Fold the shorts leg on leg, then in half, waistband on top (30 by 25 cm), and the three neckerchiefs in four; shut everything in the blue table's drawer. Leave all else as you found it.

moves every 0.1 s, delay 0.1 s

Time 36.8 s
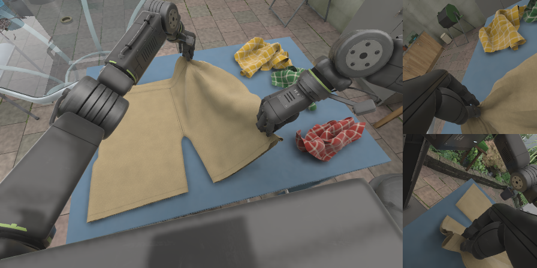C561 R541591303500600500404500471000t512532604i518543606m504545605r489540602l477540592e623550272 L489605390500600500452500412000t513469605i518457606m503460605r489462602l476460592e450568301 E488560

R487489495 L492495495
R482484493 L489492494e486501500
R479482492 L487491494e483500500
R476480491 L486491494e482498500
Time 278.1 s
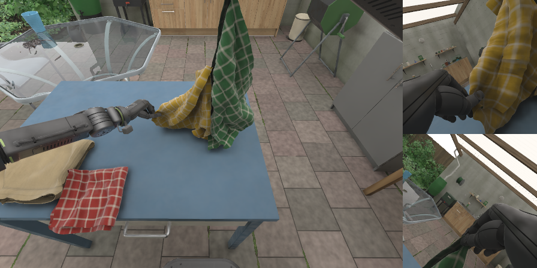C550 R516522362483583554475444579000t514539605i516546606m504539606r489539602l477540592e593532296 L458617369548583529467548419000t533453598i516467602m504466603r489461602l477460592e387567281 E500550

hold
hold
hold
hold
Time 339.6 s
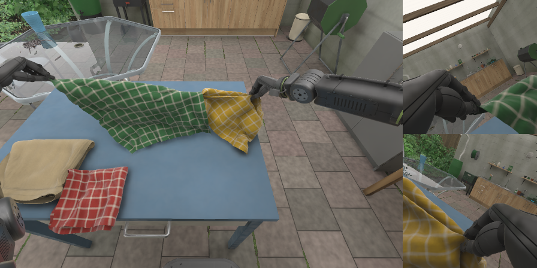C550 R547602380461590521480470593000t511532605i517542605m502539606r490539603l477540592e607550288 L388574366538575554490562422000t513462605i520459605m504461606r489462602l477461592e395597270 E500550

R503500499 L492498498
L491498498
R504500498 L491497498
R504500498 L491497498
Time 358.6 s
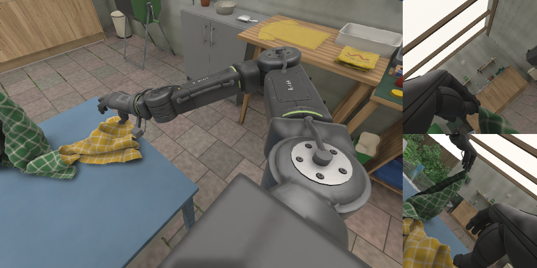C550 R454595356451582529430443542044t512511605i518567606m503568605r490568602l477569592e567559337 L380559368471567568527574438000t513462605i520459605m504461606r489462602l477461592e398568251 E462550

E633500
E607500
E575500
hold
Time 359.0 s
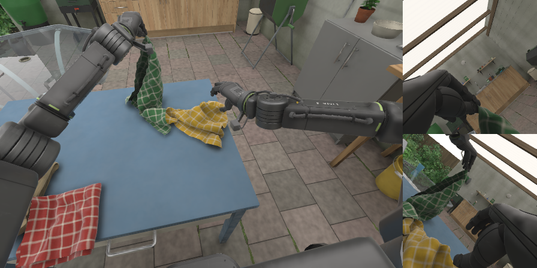C550 R527595361473582551462443573044t512511605i518567606m503568605r490568602l477569592e613559286 L470559411511567573490574434000t513462605i520459605m504461606r489462602l477461592e424568301 E494550

hold
hold
hold
hold
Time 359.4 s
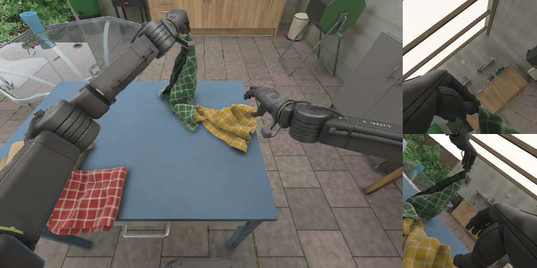C550 R540595358479582553470443576044t512511605i518567606m503568605r490568602l477569592e618559274 L489559413519567572484574435000t513462605i520459605m504461606r489462602l477461592e432568309 E500550

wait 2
B499500500
B494502500
B485504500
B476507500
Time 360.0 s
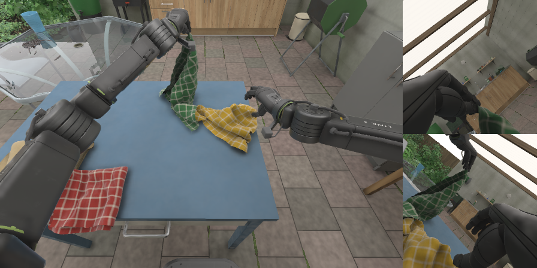C551 R540595357479582553470443576044t512511605i518567606m503568605r490568602l477569592e617558272 L489560412519567572484574435000t513462605i520459605m504461606r489462602l477461592e431568307 E500550

B468509500
B460512500
B452514500
B446516500
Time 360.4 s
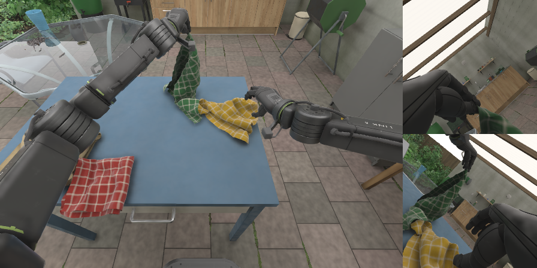C550 R540595357479582553470442576044t512511605i518567606m503568605r490568602l477569592e617558270 L488559412519567572484574435000t513462605i520459605m504461606r489462602l477461592e430568305 E500550

R499499498 B442517501
B438518501
B434519500
B431520500
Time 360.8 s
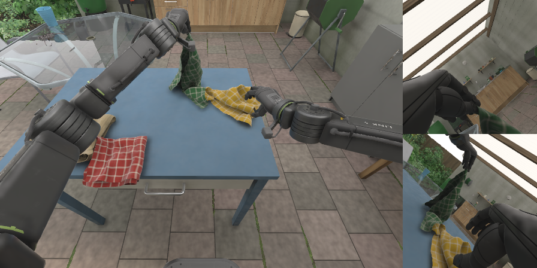C550 R540595357479582553470443576044t512511605i518567606m503568605r490568602l477569592e617558270 L489559412519567572484574435000t513462605i520459605m504461606r489462602l477461592e430568305 E500550

B430521500
B431520500
B433520500
B435519501
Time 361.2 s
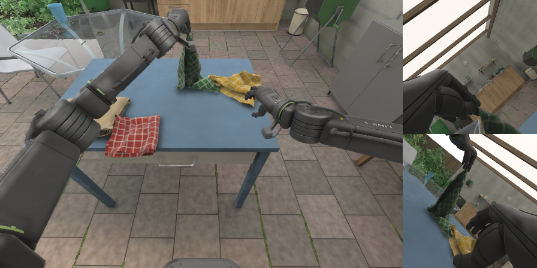C550 R540595358479582554470442576044t512511605i518567606m503568605r490568602l477569592e617559271 L489559413519567572484574435000t513462605i520459605m504461606r489462602l477461592e431568306 E500550

B439518501
B444516500
B449515500
B456513500
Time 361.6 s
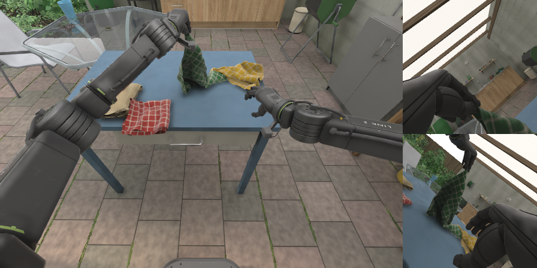C550 R540595358479582554470442576044t512511605i518567606m503568605r490568602l477569592e618559275 L489559413519567572484574435000t513462605i520459605m504461606r489462602l477461592e432568310 E500550

B463511500
B471508500
B480506500
B489503500
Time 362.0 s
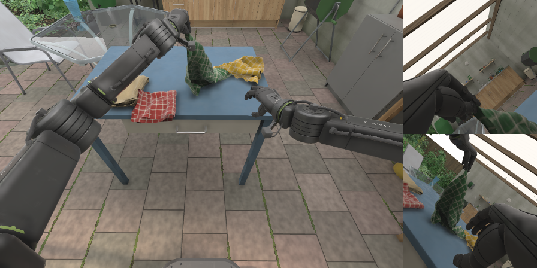C550 R540595358479582554470442576044t512511605i518567606m503568605r490568602l477569592e618559274 L489559413519567572484574435000t513462605i520459605m504461606r489462602l477461592e432568309 E500550

hold
hold
hold
hold
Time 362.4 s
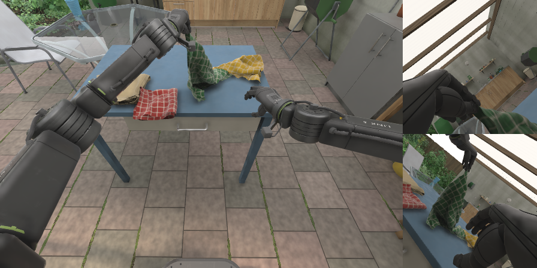C550 R540595358479582553470443576044t512511605i518567606m503568605r490568602l477569592e618559274 L489560413519567572484574435000t513462605i520459605m504461606r489462602l477461592e432568309 E500550

hold
hold
hold
hold
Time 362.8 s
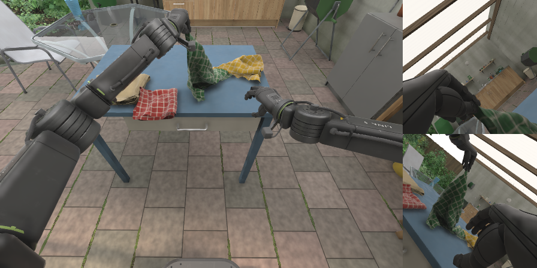C550 R540595358479582553470442576044t512511605i518567606m503568605r490568602l477569592e618559274 L489559413519567572484574435000t513462605i520459605m504461606r489462602l477461592e432568309 E500550

hold
hold
hold
hold
hold
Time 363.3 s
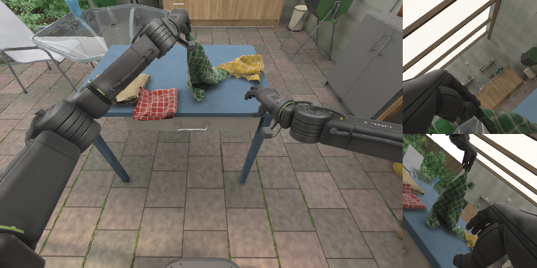C550 R540595358479582553470443576044t512511605i518567606m503568605r490568602l477569592e618559274 L489559413519567572484574435000t513462605i520459605m504461606r489462602l477461592e432568309 E500550

R499503499e499504501 L499503499e502503500
R499510499e499511501 L499510499e502510500
R499520499e499519502 L499520498e502519500
R499527499e499525502 L499527499e501525500
R499529499e499528501 L499529499e501528500
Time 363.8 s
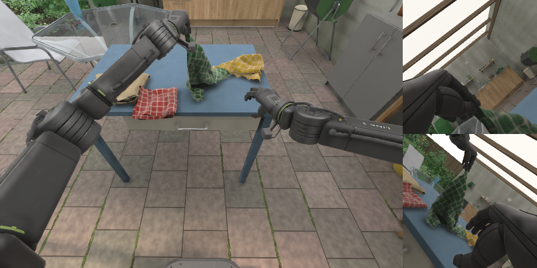C550 R540596358479582553470443576044t512511605i518567606m503568605r490568602l477569592e618560274 L489560413519567572484574435000t513462605i520459605m504461606r489462602l477461592e432570309 E500550

R500528499e499529501 L499528499e501528500
R500526499e499528501 L499527498e501528500
R500526499e499528501 L499527498e502527500
R499524499e499525501 L499524498e501525500
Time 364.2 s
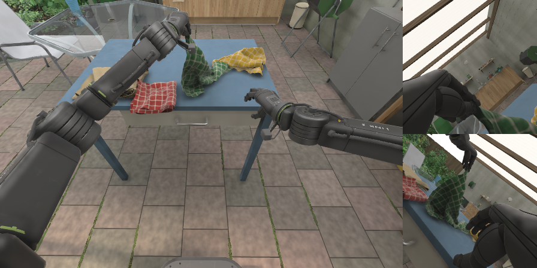C550 R540597358479582553470443576044t512511605i518567606m503568605r490568602l477569592e618561274 L489561413519567572484574435000t513462605i520459605m504461606r489462602l477461592e432570309 E500550

R499523499e499524502 L499523499e502523501
R499519499e500522501 L500519499e502521501
R499512499e500517501 L499512499e502515502
hold
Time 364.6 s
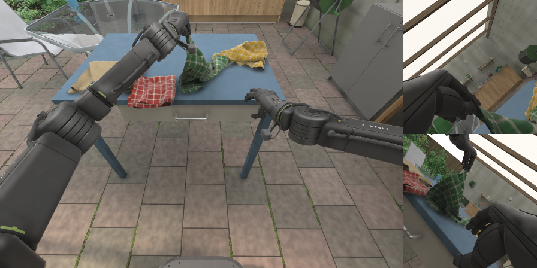C550 R540596358479582553470443576044t512511605i518567606m503568605r490568602l477569592e618560274 L489561413519567572484574435000t513462605i520459605m504461606r489462602l477461592e432569309 E500550

hold
L499499498
hold
hold
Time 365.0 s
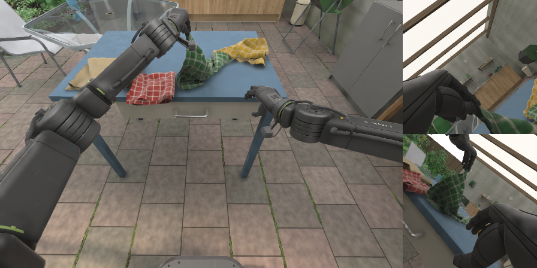C550 R540595358479582553470443576044t512511605i518567606m503568605r490568602l477569592e618559274 L489559413519567572484574435000t513462605i520459605m504461606r489462602l477461592e432568309 E500550

hold
R493504502501501500500t500502500i500499500m500499500r500497500l500498500
R487509505t500507499i500497499m500498499
R480514508502502501500t500503500i500497500m500498500l500499500
R476517511502503501500t500504500i500498500l500499500
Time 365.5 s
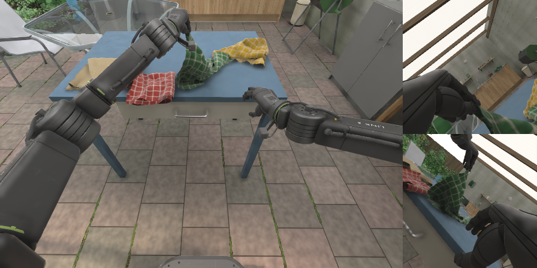C550 R537597359479581554471442576037t513515604i518565605m503566605r490565602l476568592e616561277 L489559413519567572484574435000t513462605i520459605m504461606r489462602l477461592e432568309 E500550

R471520512503504501500t500499500m500499500
R468522514503504500500m500499500
R466524515504504501500t500498500e467523529
R464525516504504501500
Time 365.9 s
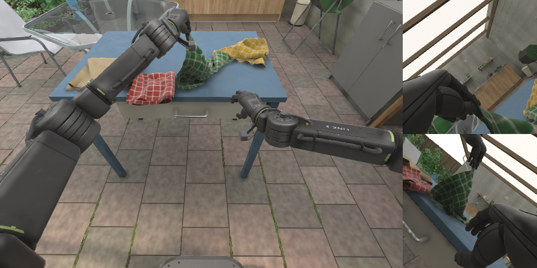C550 R527604364481579558475439575037t512515604i518564605m503565605r490565602l476567592e607568286 L489559413519567572484574435000t513462605i520459605m504461606r489462602l477461592e432568309 E500550

R463527516504505501500
R461527517504505501500
R461528517504505501500
R461528517504505501500e454527519
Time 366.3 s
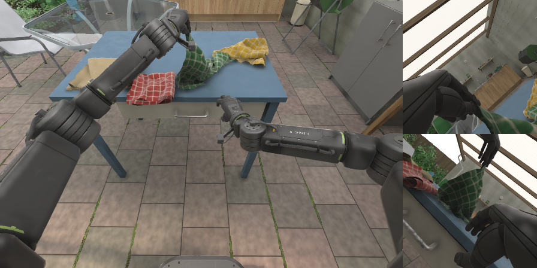C550 R515614371483577562480436574038t512514604i518564605m503565605r490565602l476567592e594577294 L489559413519567572484574435000t513462605i520459605m504461606r489462602l477461592e432568309 E500550

R461528517504504501500e453524517
R462527517504504501500
R464525516503504500500
R466524515503504500500
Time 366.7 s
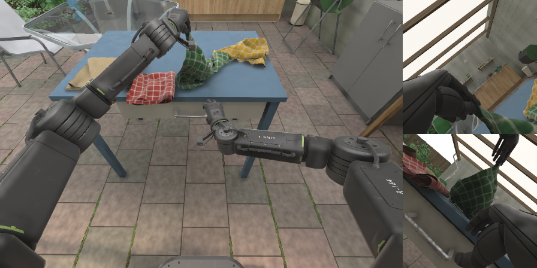C550 R503623377485574566484433572038t512514604i518564605m503565605r490565602l476567592e579585299 L489559413519567572484574435000t513462605i520459605m504461606r489462602l477461592e432568309 E500550

R469522514503504501500
R472521513503504501500
R476518511
R480514509502503500500
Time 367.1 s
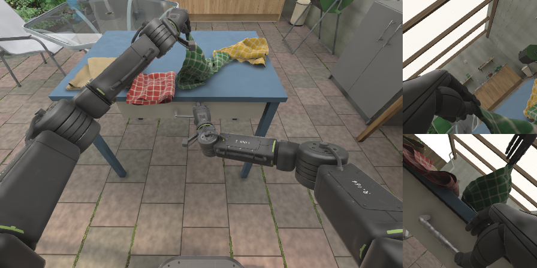C550 R493630382488572569487430571038t512514604i518564605m503565605r490565602l476567592e565591300 L489559413519567572484574435000t513462605i520459605m504461606r489462602l477461592e432568309 E500550

R487509505
R493504502
hold
hold
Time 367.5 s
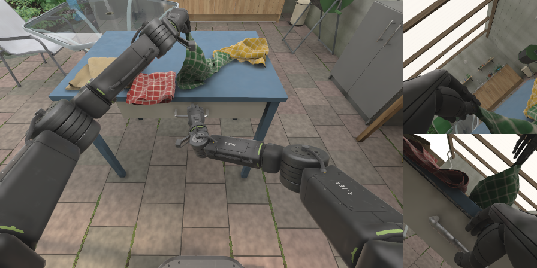C550 R490632383489571570489430570038t512514604i518564605m503565605r490565602l476567592e559593300 L489559413519567572484574435000t513462605i520459605m504461606r489462602l477461592e432568309 E500550

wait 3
R501499500
Re498496502
R501499500
hold
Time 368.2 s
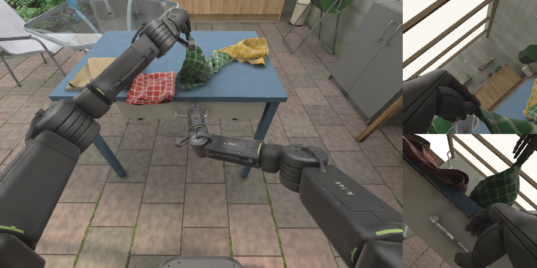C550 R490632384489571570489430570038t512514604i518564605m503565605r490565602l476567592e559592300 L489559413519567572484574435000t513462605i520459605m504461606r489462602l477461592e432568309 E500550

hold
hold
R500502502
R499505505
R498509509
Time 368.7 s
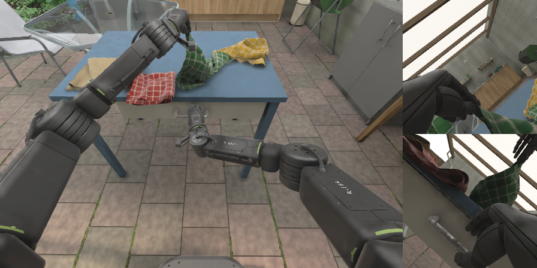C550 R490633384489571570488430570038t512514604i518564605m503565605r490565602l476567592e558592300 L489559413519567572484574435000t513462605i520459605m504461606r489462602l477461592e432568309 E500550

R497510511
R497512512
R497512513
R497511511
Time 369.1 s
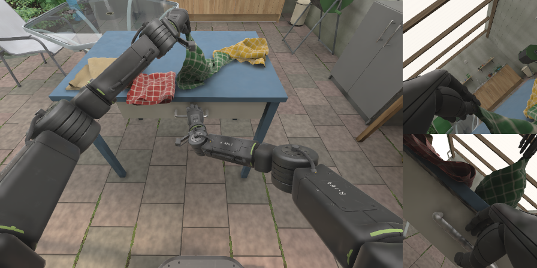C550 R489637389489571570488430570038t512514604i518564605m503565605r490565602l476567592e552593300 L489559413519567572484574435000t513462605i520459605m504461606r489462602l477461592e432568309 E500550

R497508509
R499505505
hold
hold
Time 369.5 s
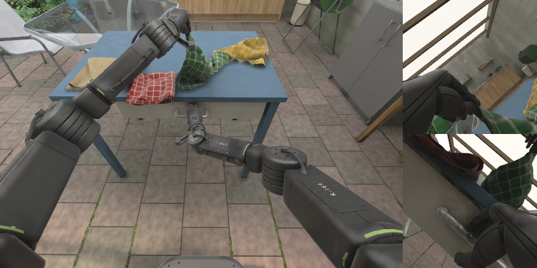C550 R488640391489571570488430570038t512514604i518564605m503565605r490565602l476567592e548594299 L489559413519567572484574435000t513462605i520459605m504461606r489462602l477461592e432568309 E500550

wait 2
Rt500505500i500495500m500495500r500495500l500496500
hold
Ri500495500m500495500r500494500l500496500
Rt500504500i500494500m500495500r500494500l501496500
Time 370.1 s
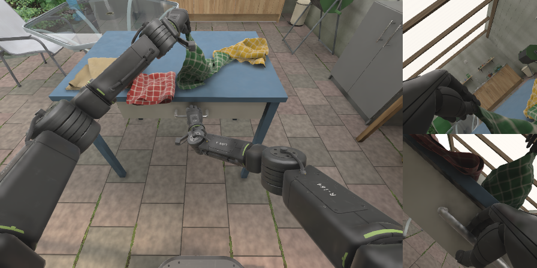C550 R488640391489571570488430570028t513519604i518559605m503560605r490560602l476563592e548594299 L489559413519567572484574435000t513462605i520459605m504461606r489462602l477461592e432568309 E500550

Ri500494500m500495500r500494500l501495500
Rt500504500i500494500m500495500r500494500l500496500
Rt500504500i500494500m500495500r500494500l500495500
Rt500504500i500494500m500495500r500494500l500495500
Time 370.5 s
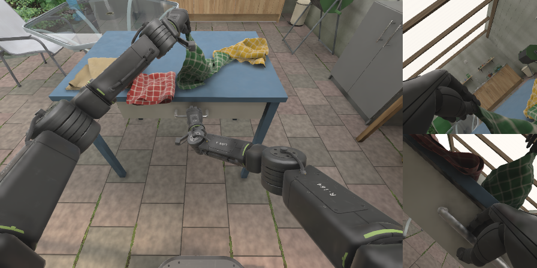C550 R488640391489571570488430570017t513523604i518552606m503554605r490552603l477557592e548594299 L489559413519567572484574435000t513462605i520459605m504461606r489462602l477461592e432568309 E500550

Rt500504500i500494500m500495500r500494500l500494500
Rt500504500i500494500m500495500r500494500l500494500
Rt500504500i500494500m500495500r500494499l500494500
Rt500505500i500495499m500495500l500494500
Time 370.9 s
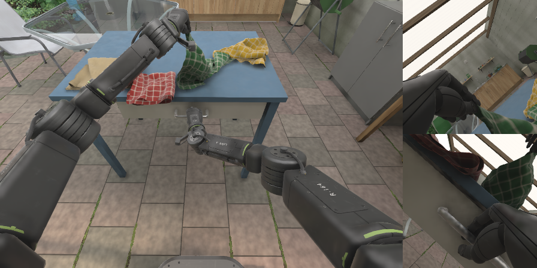C550 R488640391489571570488430570006t513527604i518546606m503547605r490545602l477550592e548594299 L489559413519567572484574435000t513462605i520459605m504461606r489462602l477461592e432568309 E500550

Rt500505500i500498499m500495500r500497500l500494500
Rt500505500i500498499m500496500
Rt500505500
Rt500505500
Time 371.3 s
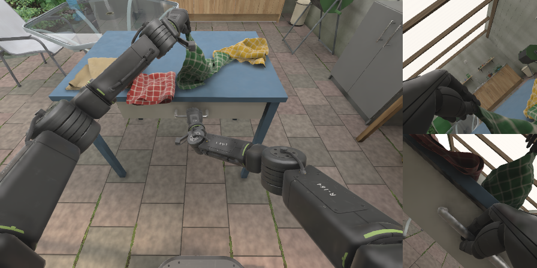C550 R488640391489571570489430570000t513533605i518545606m503542606r490542602l477544592e548594299 L489559413519567572484574435000t513462605i520459605m504461606r489462602l477461592e432568309 E500550

Rt501513495i499491497m500496498r500496500l500496500
Rt503526485i498483492m501492495
Rt506535475i498477487m501490493
Rt505533478m501492495l502496498
Rt505531480l503496498
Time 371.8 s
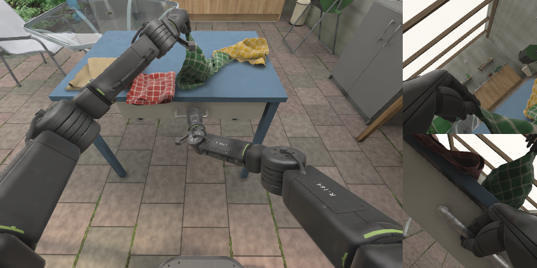C550 R488640391489571569488430570000t513538602i518543605m504537602r490538603l475542593e548594299 L489559413519567572484574435000t513462605i520459605m504461606r489462602l477461592e432568308 E500550

R500496494i498478488
R500496489m501496498
R500496484i498477488
R500496478i498476487
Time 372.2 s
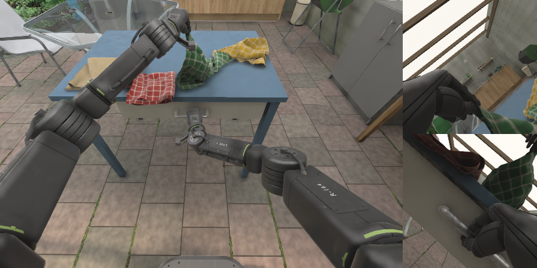C551 R488640390489571569488430570000t513538602i518544605m504536602r490538602l476541592e550594298 L489559412519567572484574435000t513462605i520459605m504461606r489462602l477461592e432568308 E500550

R500496475t505530481
R500496473m500495497l503496498e515503498
R500497472e515503498
R499497470
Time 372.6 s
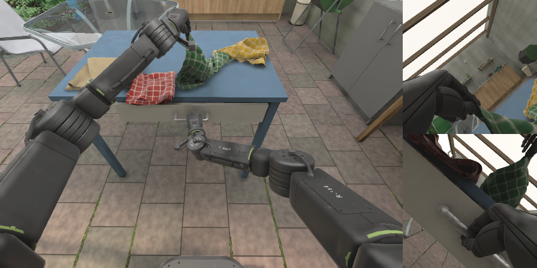C551 R488640383489571569488430570000t513538603i518544606m504535602r490538602l476541592e555595297 L489559412519567572484574435000t513462605i520459605m504461606r489462602l477461592e432568308 E500550

R499497468t504530481
R500496467l504497499
R500496467
R500496467
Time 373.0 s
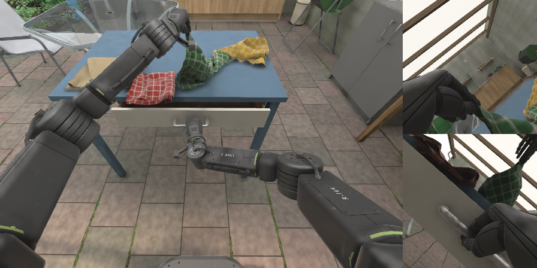C551 R488640374489571569488430570000t513538603i518544606m504535602r490538602l477542592e560597296 L489559412519567572484574435000t513462605i520459605m504461606r489462602l477461592e432568308 E500550

R499497468e510505495
R499497468e509504495
R499497469e508504495
R499497470e508505495
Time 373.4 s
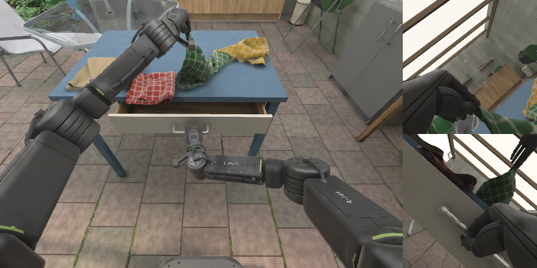C551 R488640365489571570488430570000t513538603i518544606m504535602r490538602l477542592e563599294 L489559412519567572484574435000t513462605i520459605m504461606r489462602l477461592e432568308 E500550

R499497472e507505495
R499497474t504529482l503496498
R499497477
R499496480e504507492
